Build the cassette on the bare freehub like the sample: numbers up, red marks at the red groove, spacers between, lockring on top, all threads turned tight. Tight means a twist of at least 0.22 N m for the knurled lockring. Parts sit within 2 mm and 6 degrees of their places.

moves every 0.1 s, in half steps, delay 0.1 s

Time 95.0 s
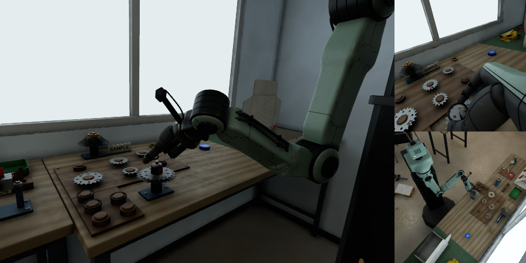C513 R473552398432572515522500598023t519527648i520584650m508553582r486550573e580546389

R511524520
R506530507
R501520503t501505500m500500499r500500499
R500506500
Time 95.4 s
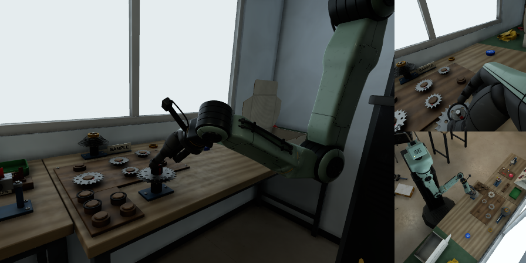C513 R475557402432572516522499598023t519527648i520584650m508553582r486550573e585547392

hold
hold
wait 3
R500500500497500501500
R500502500
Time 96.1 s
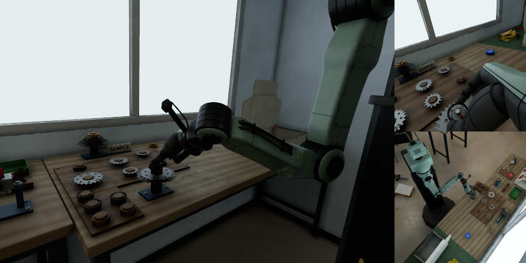C513 R475557402432572516522499597023t520526649i520584650m508553581r486550572e586547392

R502502501497500501500
R502502501497500501500
R500506500
R500508500
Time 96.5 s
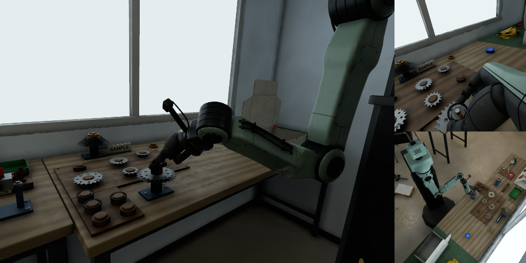C513 R475558402432571515522501597023t520526649i520584650m508553581r486550572e586547392

hold
hold
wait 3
R501504498
R501508498
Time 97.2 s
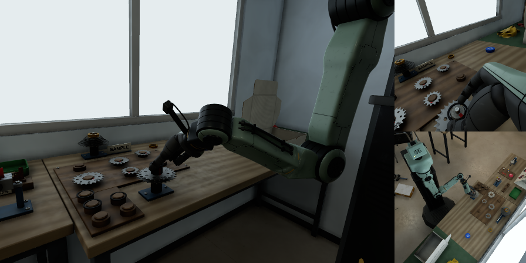C513 R475559402432571515522501597023t520526649i520584650m508553581r486550572e587547392

R500510500
R500510500
R500512500
R500514500
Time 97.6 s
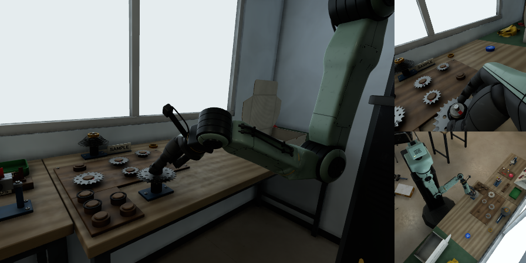C513 R475561401432571515522501597023t520526649i520584650m508553581r486550572e587547392

R502510501
Rt500504499i500497499
R500500500t500501500i500499500
Rt500499500i500501500
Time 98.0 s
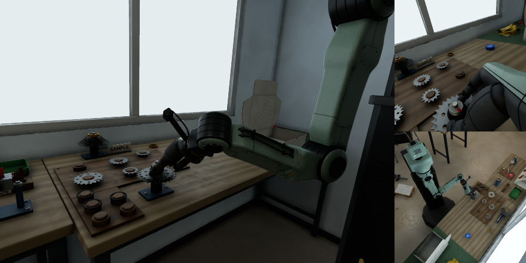C513 R476563402431571515522501597023t520526649i520584650m508553581r486550572e588547393

hold
Rt500499500i500501500
Rt500499500i500501500
Rt500497500i500504500
Rt500495500i500505500
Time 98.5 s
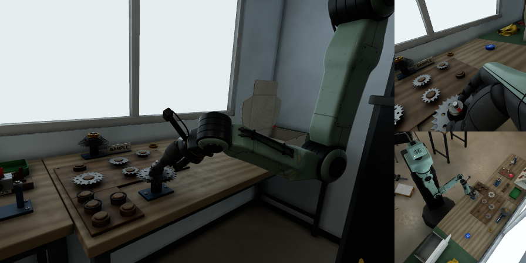C513 R476563402432571515522501597025t520525649i520586650m508553581r486550572e588547393

Rt500496500i500505500
Rt500498500i500504500
hold
hold
Ri499500500
